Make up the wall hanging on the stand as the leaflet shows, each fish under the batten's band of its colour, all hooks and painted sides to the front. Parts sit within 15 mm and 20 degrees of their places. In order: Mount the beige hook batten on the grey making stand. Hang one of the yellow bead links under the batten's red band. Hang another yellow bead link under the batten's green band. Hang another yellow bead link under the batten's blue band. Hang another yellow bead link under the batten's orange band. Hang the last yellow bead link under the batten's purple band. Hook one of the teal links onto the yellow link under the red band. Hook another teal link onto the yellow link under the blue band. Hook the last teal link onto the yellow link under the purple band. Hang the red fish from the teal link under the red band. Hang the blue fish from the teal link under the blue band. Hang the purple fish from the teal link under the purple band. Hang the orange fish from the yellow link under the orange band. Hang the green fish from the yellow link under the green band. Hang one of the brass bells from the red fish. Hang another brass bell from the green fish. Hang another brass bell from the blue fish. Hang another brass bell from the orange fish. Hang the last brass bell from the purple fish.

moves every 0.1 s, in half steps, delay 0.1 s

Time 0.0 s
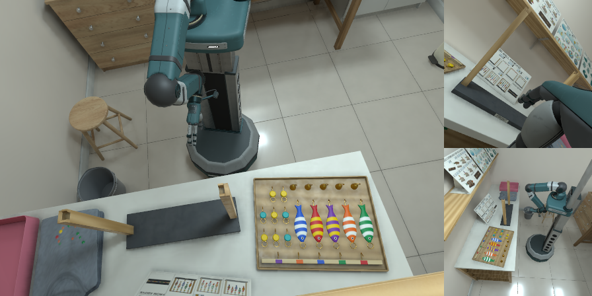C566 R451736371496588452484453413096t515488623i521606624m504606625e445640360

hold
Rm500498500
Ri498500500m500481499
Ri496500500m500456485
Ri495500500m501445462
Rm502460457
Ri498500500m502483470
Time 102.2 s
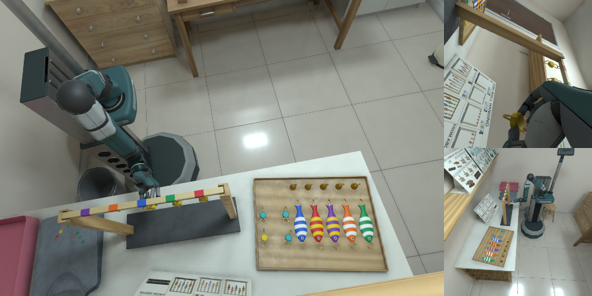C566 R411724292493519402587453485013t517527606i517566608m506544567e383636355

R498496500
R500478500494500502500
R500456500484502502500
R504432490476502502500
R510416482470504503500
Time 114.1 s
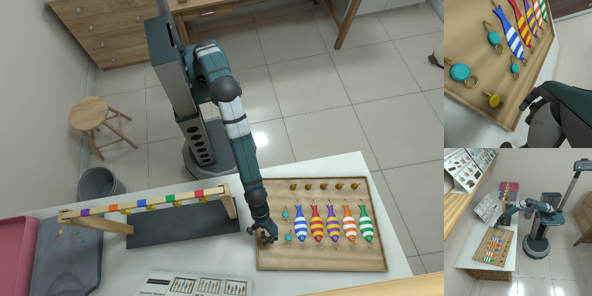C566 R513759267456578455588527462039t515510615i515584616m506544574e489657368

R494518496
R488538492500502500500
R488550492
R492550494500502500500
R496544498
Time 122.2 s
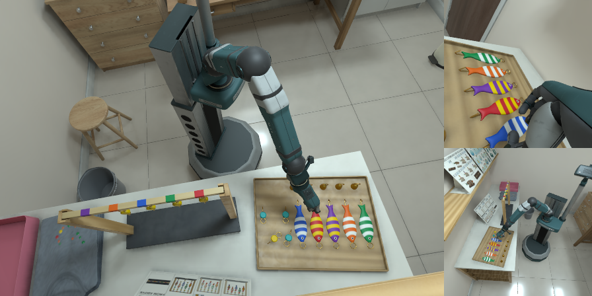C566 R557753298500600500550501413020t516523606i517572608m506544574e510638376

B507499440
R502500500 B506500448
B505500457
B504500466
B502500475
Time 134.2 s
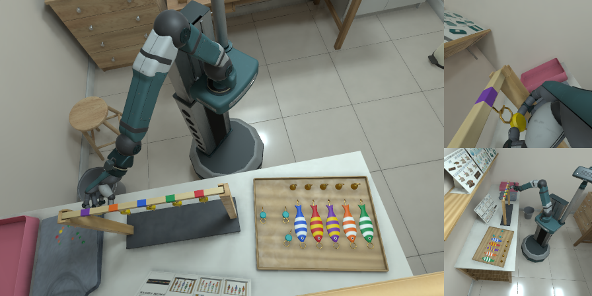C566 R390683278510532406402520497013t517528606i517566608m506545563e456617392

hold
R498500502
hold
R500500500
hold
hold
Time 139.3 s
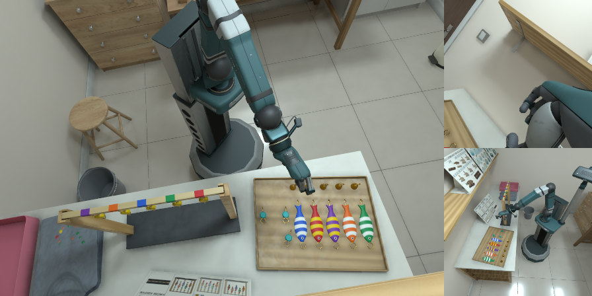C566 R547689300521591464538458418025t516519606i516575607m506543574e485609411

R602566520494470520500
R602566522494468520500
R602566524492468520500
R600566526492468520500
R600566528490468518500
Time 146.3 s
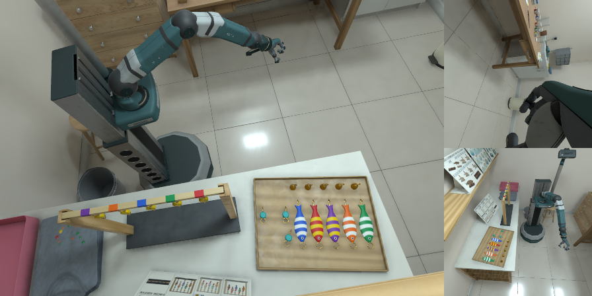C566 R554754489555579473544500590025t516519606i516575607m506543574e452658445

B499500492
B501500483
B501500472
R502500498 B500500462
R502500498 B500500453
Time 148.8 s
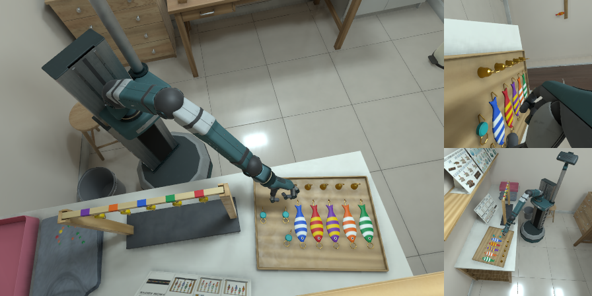C566 R540754302510579440599500517025t516519606i516575607m506543574e445658360

R500500500
hold
hold
R504510486502502500500t500503500i500497500
R510522472502504500500t500504499i500495499m500500499
R515532464504506500500t500502500i500497500m500501500
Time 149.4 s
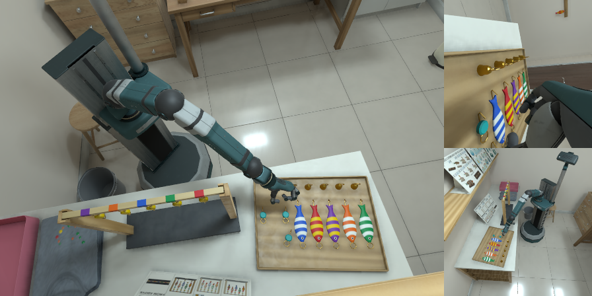C566 R540755300509580440599500516024t516520606i516574607m506543574e445659359

R515534464504508500500t501505498i501494498m500500499
R510532472t501500501i500501501m500500501
R504528484502502500500
R502516492t500498501
Ri500501500
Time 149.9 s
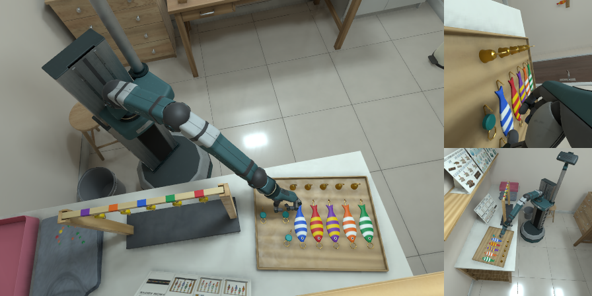C566 R543764292506582443599501511019t517523607i517571608m506543575e448671355

R500500500500500498500
hold
R498500500
R498500498500500500500
hold
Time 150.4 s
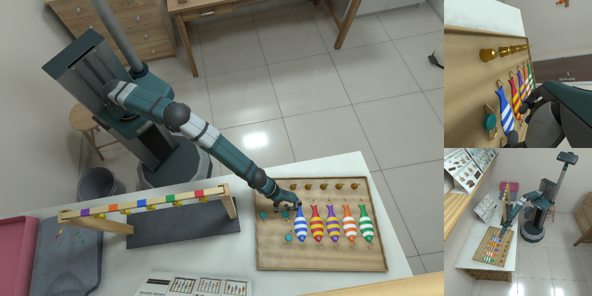C566 R543764292506581442599500511020t517522607i517572608m506543575e448672355

R500500500
R502510496
R504528490504504500500
R504544486506506502500
R504552490
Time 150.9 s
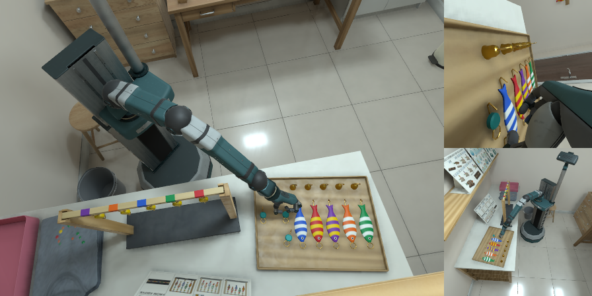C566 R543766291505582443600500509020t517522607i517572608m506543575e448675354

R502548494502502500500
R500540498
R500528500
R500520500
R500512500
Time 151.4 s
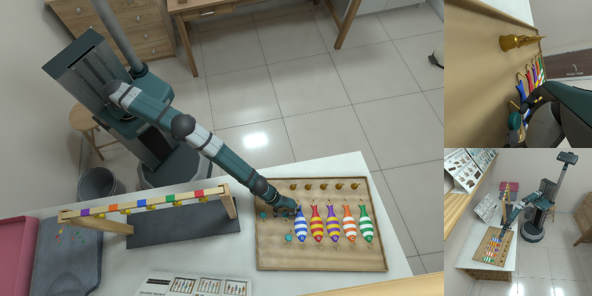C566 R544778289504584445600501507020t517522607i517572608m506543575e449686353

R500506500
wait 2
Rt500505500i500495500
Rt501505500
hold
Ri501496501
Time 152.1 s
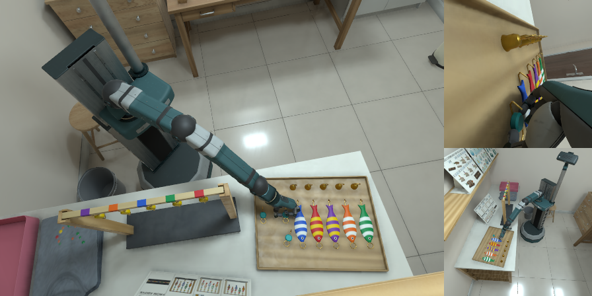C566 R544779289504583445600500507017t517525606i517569607m506543575e449687353

Rt500499500i500500501
Ri500499499m500500499
R498506500t500501499i501497499m500500497
R498506498t500504498i501495498
Rm500500497
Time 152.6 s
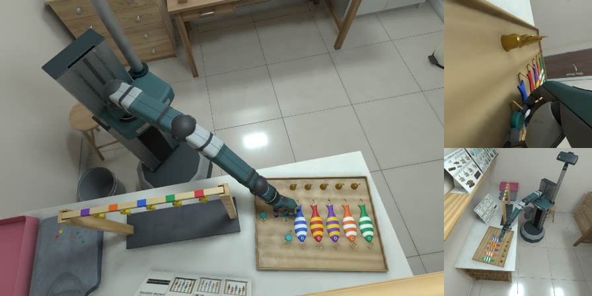C566 R544779289504583445600500507014t517526606i517567607m506543573e449687353

Rt501505499i501495499m500500497
Rm500500497
Rm500500497
Ri500494499m500500497
R498498500m500500497
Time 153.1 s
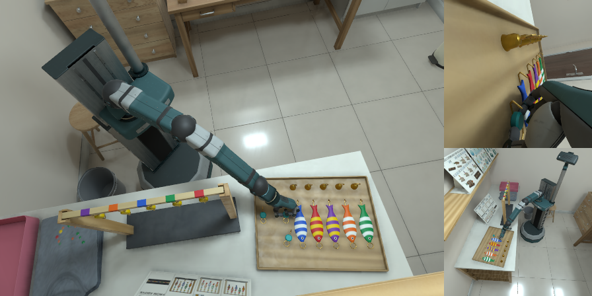C566 R544779289504583445600500507012t517528606i518566607m506544569e449687353

R498488500i500495499m500500497
R498470500t500503499i501496499m500500497
R496448500t500501499i501497499m500501498
R484432504496496500500i500498499m500501501
R466420507488492500500m500500502
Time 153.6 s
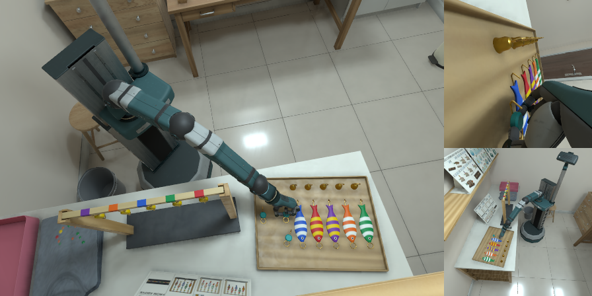C566 R543773289504583445600500507012t518528606i518566608m506544564e449682353

R444416511482490500500i500497499m500500503
R428420515478486500500
R420426519474484502500i501496499
R418430523470484499500i501495498m500500499
R420430529468484497500t500502499m500500498
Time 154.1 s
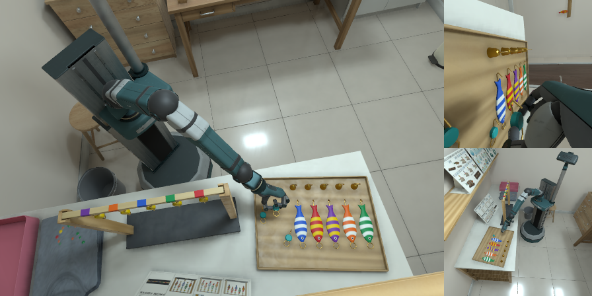C566 R529752293511572432598502518013t518528606i517566608m506544567e440652357

R425428533466484497500m500500497
R437420537466484495500t499503499
R449414539468486491500m500501498
R453412535468488487500
R448414529466492487500
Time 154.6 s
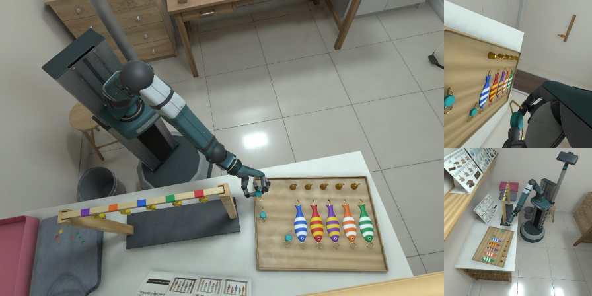C566 R514733302523551417595505530013t517528606i518566608m506544564e427631367

R436422521466494487500
R424428513464498489500
R414436505464502491500
R408442498464504493500
R406448494464508495500
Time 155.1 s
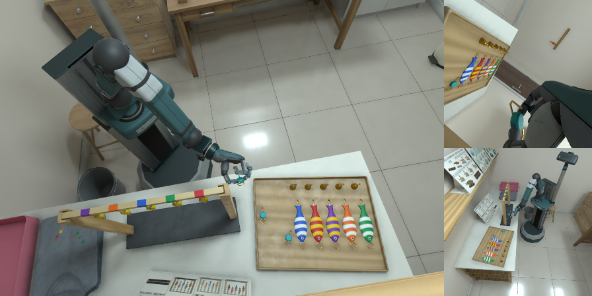C566 R496709310532518407594506533013t517528606i518566608m506545563e413619374

R406450490464510495500
R414456485466512497500
R426464477472512500500
R447474469478512500500
R469484463486510500500
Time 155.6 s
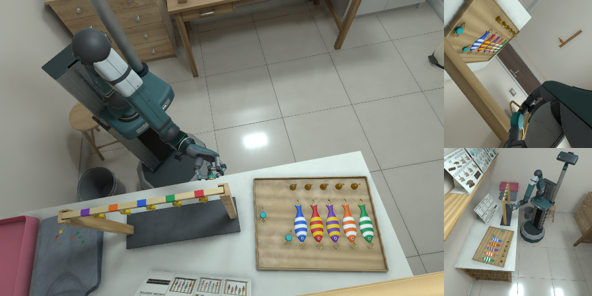C566 R475696309525491404596512524013t517528606i518566608m506545563e403614377

R485492468492508500500t500502499
R494496482t500501500i500497499m500499501
Rt501500500m500499503
R498500498
Rt500501499m500500503
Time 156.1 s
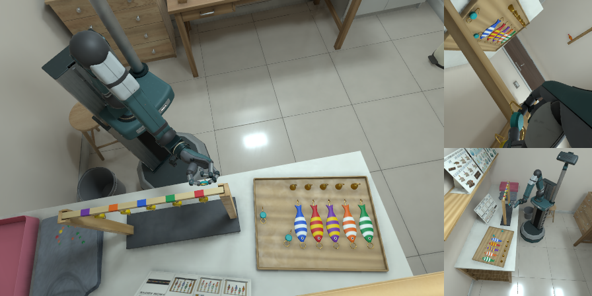C566 R469693303519482403598515517013t517527607i517566608m506545564e402614376

hold
hold
R500502498
hold
hold
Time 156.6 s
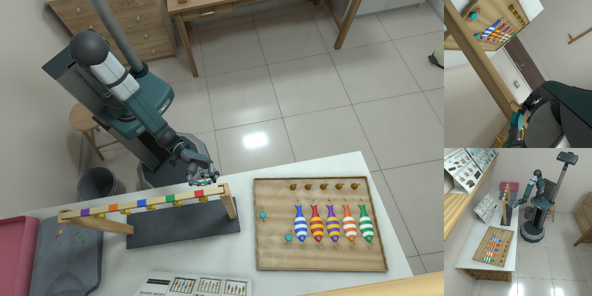C566 R468693303519482403598515516013t518527607i517566608m506544567e402614375

hold
R504496482502502500500
R509492462504504500500
R509494460504506500500
R505500468
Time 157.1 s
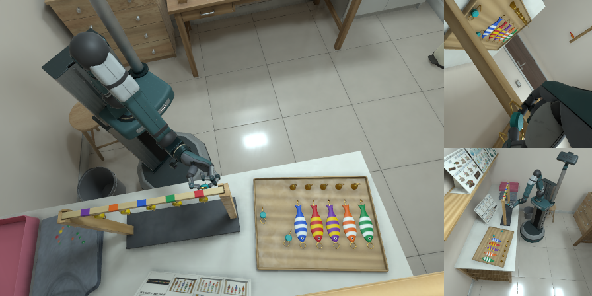C566 R469693300518483403598514515013t518527607i517566608m506544567e402615374

R504504478
R504506482500502500500
R502510486
R502514488500502500500
R502516492
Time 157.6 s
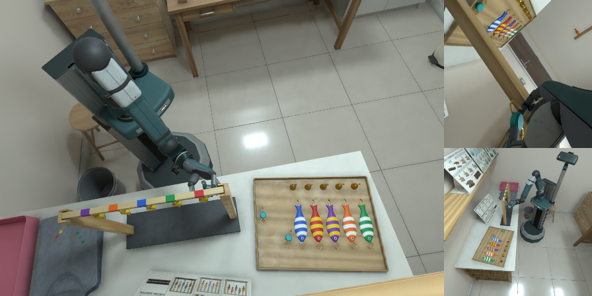C566 R470693293515484402598514512013t518527607i517566608m506544567e404616371

R502516494
R500510496
hold
hold
hold
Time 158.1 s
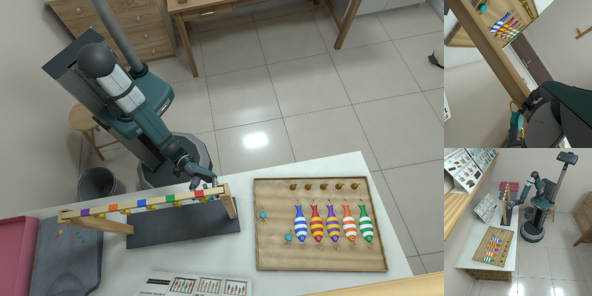C566 R470697291514484402598514512013t518527607i517566608m506544567e407618369

Rt499500500i500499500
Rt501500500i500499500
Rt500498500i500502500
Rt500495501i500504499
Rt499492501i499508499m500500502
Rt499494500i499507500m500499504
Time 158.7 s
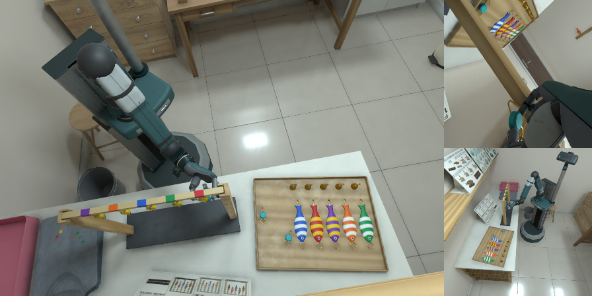C566 R470697291514484402598514512018t518523607i517569607m506544567e407618369

Rt499497499m500499505
Ri500501500m500500504
R500500506m500500503
R498502514500498500500
R494504528500496500500
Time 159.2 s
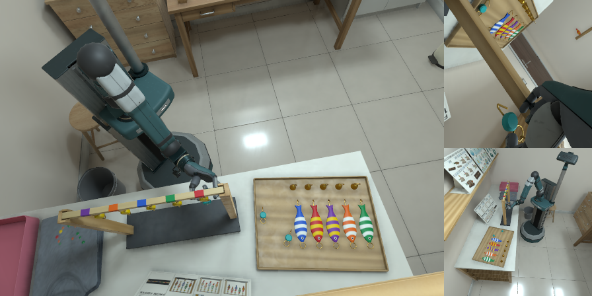C566 R470697292514484402598514512025t517519607i516574607m506544574e406618369

R491506540500496500500
R491506544500494500500
R493506540500494500500
R496504528
hold
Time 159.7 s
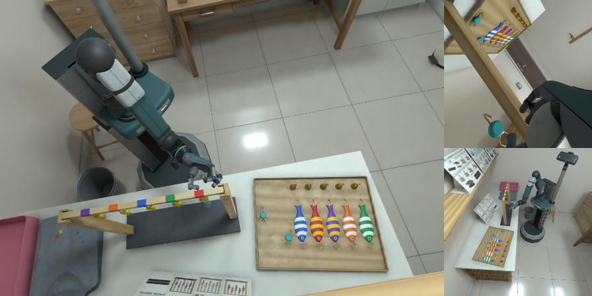C566 R469698302519485403598514516025t517519606i516574607m506543574e406617372

hold
R500500500
hold
B500500502
B499500509
B498500519
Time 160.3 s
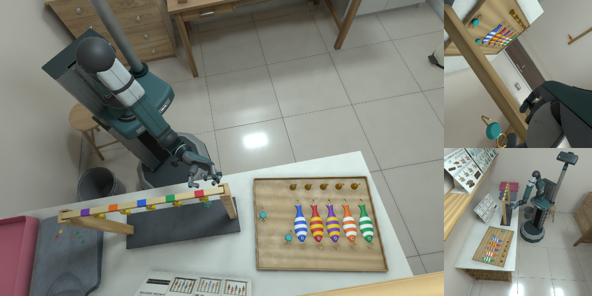C566 R469698303519485403597514517025t517519606i516574607m506543574e406617372

B497500530
R500500502500500500500 B497500540
B496500549
B495500557
B494500565
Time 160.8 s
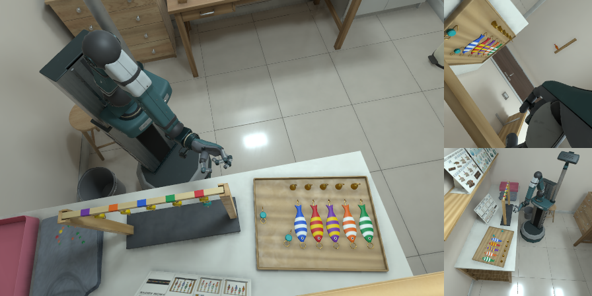C566 R481699319532485407594514530025t517519606i517574607m506543574e409617378

R500498502 B494500571
B494500576
B494499579
R500500500500500500500 B493499581
B493499582
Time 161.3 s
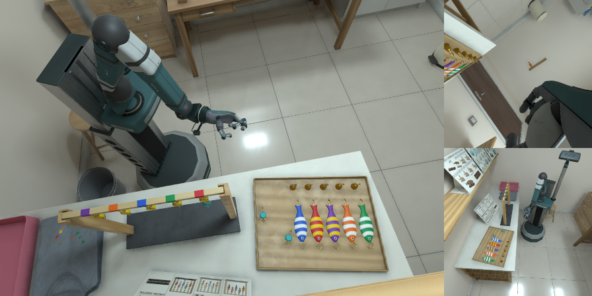C566 R498698356557485419582514555025t517519606i517574607m506543574e412617392

R500500502 B493499582
B493499579
B493499577
B494500573
B494500567
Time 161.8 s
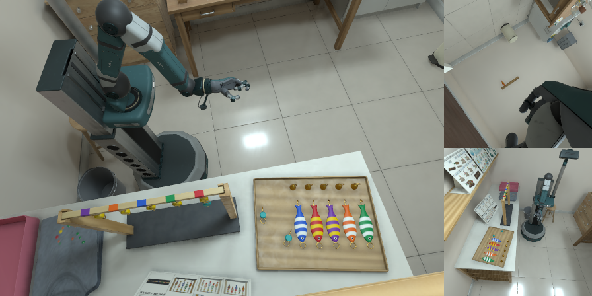C566 R504698394576485437565514575025t517519606i516574607m506543574e411617408

R502500498 B495500559
R500500498 B495500552
B496500543
B497500534
B498500524
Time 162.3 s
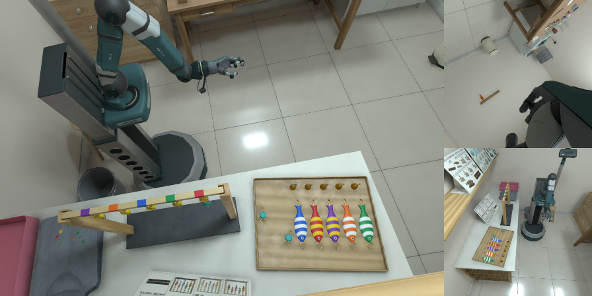C566 R502698425588485454548514587025t517519606i516574607m506543574e408617419

R502500498 B499500513
B503500501
R500500498 B513500487
B527499473
B541498459
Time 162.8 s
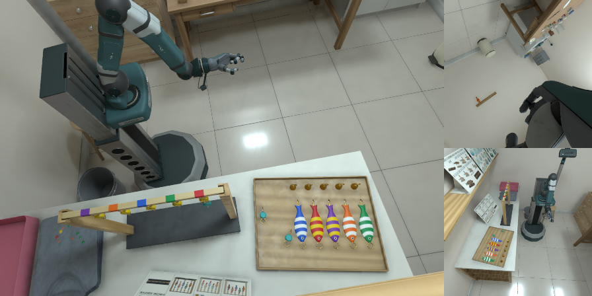C566 R503698429588484456546514588025t517519606i516574607m506543574e409617421

R506504498500500500500 B552498449
R504502496 B558497444
B560497441
B558497442
B552497449
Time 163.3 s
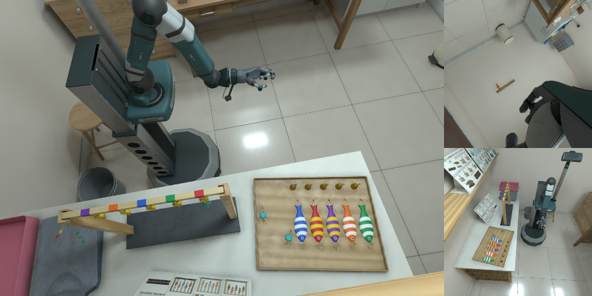C566 R533699404578484439563514577025t517519606i517574607m506543574e437617416

B542498459
R496498500 B530499473
B514499487
R496498504
hold
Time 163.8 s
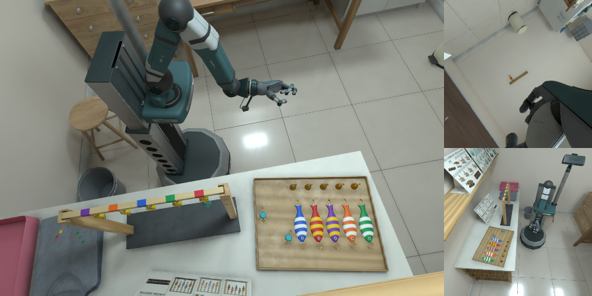C566 R548699387571485431571514569025t517519606i517574607m506543574e456617408

R498498500
hold
hold
hold
hold
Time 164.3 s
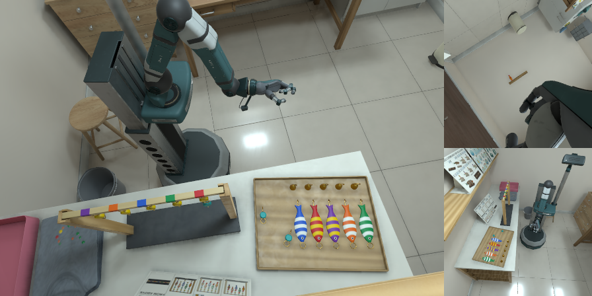C566 R547698387571484431570514570025t517519606i516574607m506543574e456617409

hold
R508508482506504504500i500499500 B500500500
R517518462514508508500t500504499i500496499m500500499
R525530442522512510500t500502500i500498500m499500500
R527536428526516512500t500508498i501493498m500500498
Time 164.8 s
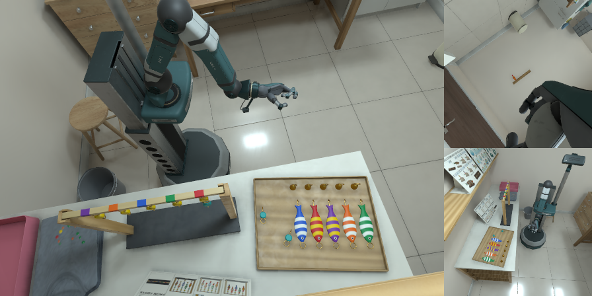C566 R549701382569492428573512568022t516521606i517572607m506544574e456617407

R527538420528518514500t500501500i500498500m500500501
R527538414530518515500t500507498i501492498m500500498
R523538412530520515500t500498501i499503501m500500501
R521540412530520513500m500500501
R518538410530522511500i499505502
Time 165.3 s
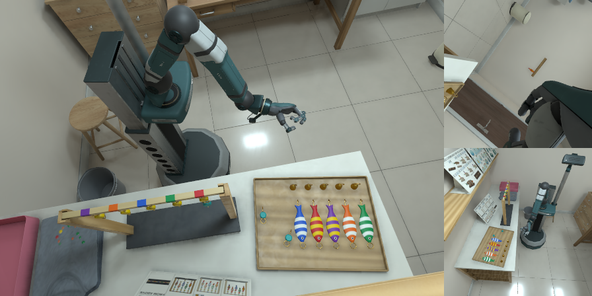C566 R555712362557516419581505558014t516526605i518567606m506543572e461621400

R516538410530522511500
R512538408530524511500
R510538408530524509500
R508536406530524507500
R504536406528524506500
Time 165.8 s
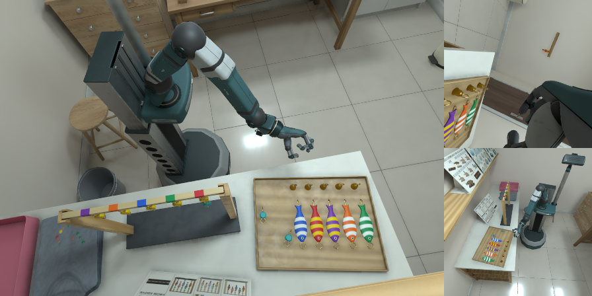C566 R558724336535545418592498539020t516523606i517572608m506543574e465626390

R500538406528524506500
R498538406528526506500
R496536406528526504500
R492536406526526502500
R488536408524526502500
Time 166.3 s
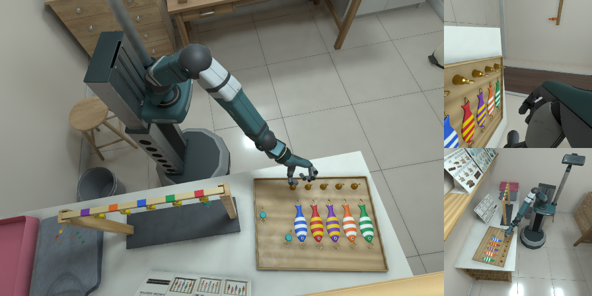C566 R556735311515567427599495515020t516523606i517572608m506543574e469635379

R488534410524526502500
R487532420522524502500
R487528432518520502500
R487522448514516500500
R491516462510512500500
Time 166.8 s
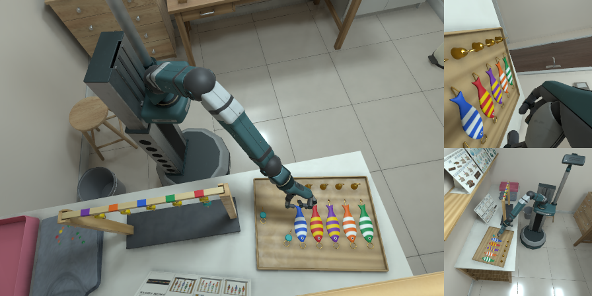C566 R552744290499580440600496493020t516523606i517572608m506543574e471645367

R494508478
R498502492
hold
hold
hold
hold
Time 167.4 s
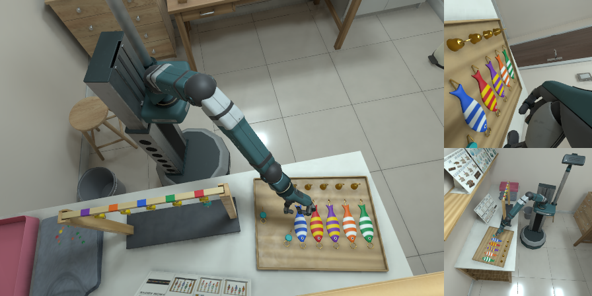C566 R550746287497582443599496489020t516523606i517572608m506543574e471649364

R500500502
hold
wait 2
R494510482506506500500
R489524464510512500500
R483540444514518500500
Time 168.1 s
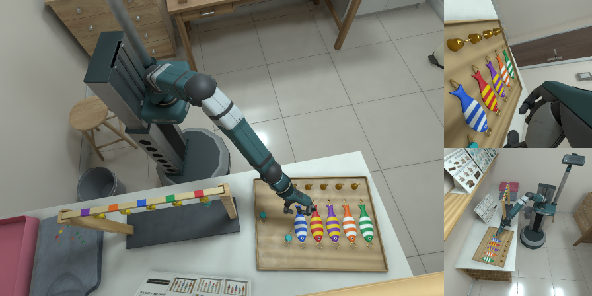C566 R550746287497582443599496488020t516523606i517572608m506543574e471650364

R481546434518522500500
R479548438518520500500
R481546448514518500500
R487540466508512500500
R492534482
